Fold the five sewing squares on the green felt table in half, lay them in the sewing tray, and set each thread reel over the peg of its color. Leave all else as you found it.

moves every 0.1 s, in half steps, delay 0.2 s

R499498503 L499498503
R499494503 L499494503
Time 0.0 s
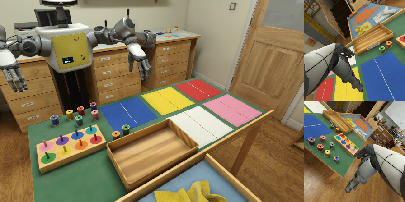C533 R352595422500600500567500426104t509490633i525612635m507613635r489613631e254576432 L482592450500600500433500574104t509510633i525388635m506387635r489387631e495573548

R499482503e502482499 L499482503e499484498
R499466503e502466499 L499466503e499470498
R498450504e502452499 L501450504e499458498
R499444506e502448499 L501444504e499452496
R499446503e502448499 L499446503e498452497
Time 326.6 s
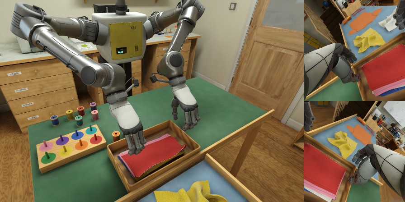C533 R486609350500600500554500416050t513518634i525584635m507584636r489584631e398527405 L531609379500600500446500584050t513482634i525416635m507417635r489416631e544518477

hold
hold
hold
hold
hold
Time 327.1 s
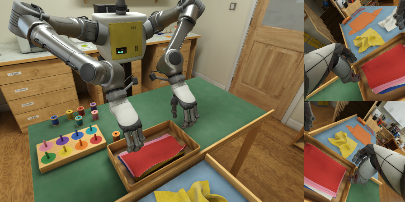C533 R486608351500600500554500416050t513518634i525584635m507584636r489584631e397526405 L530608380500600501446499584050t513482634i525416635m507417635r489416631e544516478

L498498504
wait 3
B499499500
B494493500
B485484500
R493496504 B476474501
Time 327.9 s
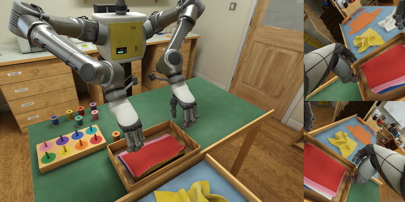C533 R486608351500600500554500416050t513518634i525584635m507584636r489584631e397526405 L530608380500600501446499584050t513482634i525416635m507417635r489416631e544516478

B468465501
B462458501
B458454500
L501500502 B457453500
B458453501
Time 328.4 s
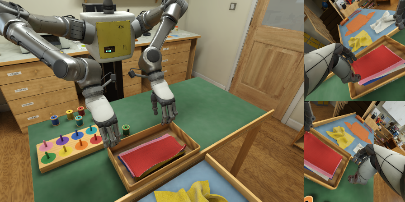C533 R463608356500600500554500416050t513518634i525584635m507584636r489584631e377526409 L507608384500600501445499584050t513482634i525416635m507417635r489416631e525516481

B460456501
B465461501
B472469500
B480478500
B489489500
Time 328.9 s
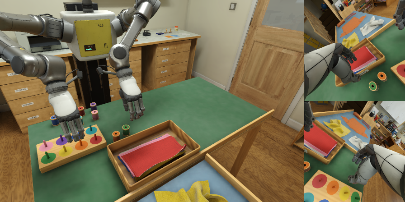C533 R433608361501600500555500416050t513518634i525584635m507584636r489584631e347526414 L477608390500600501445500584050t513482634i525416635m507417635r489416631e494516487

L507500503498500501500
hold
hold
hold
hold
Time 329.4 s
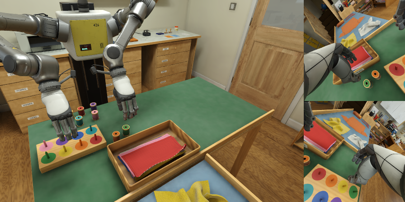C533 R429608362500600500555500416050t513518634i525584635m507584636r489584631e340526415 L473608390500600500445500584050t513482634i525416635m507417635r489416631e487516488

hold
hold
R502498503 L502498503
Rt500499501i500501501
Rt499493501i500509502m500505500r500492498
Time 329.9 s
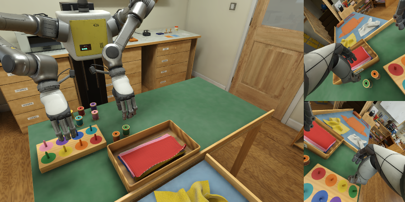C533 R428608362500600500555500416050t513518634i525584635m507584636r489584631e339526415 L472608390500600500445500584050t513482634i525416635m507417635r489416631e486516488

Rt497483501i500515502m500515501r499472484
Rt496477499i500523499m500524500r500461462
Rt497480498i500516499m500523499r501471449
Ri500511498m500514499r502489459
Ri500504499r501498483
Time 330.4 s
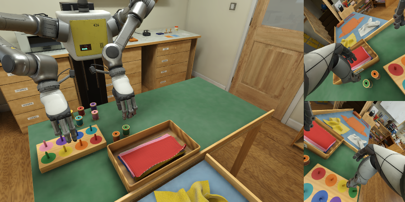C533 R428608362500600500555500416091t510497634i525605636m507603636r488548603e339526415 L472608390500600500445500584050t513482634i525416635m507417635r489416631e486516488

Rr500500494
Rt500501500i500499500r500500497
R504498507t501506501i500495501m500496500 L506498508500502500500
R509500511t501509501i500492500m500493500 L511498517500504500500
R517502518t502511501i500491500m500490500 L521498527500508500500
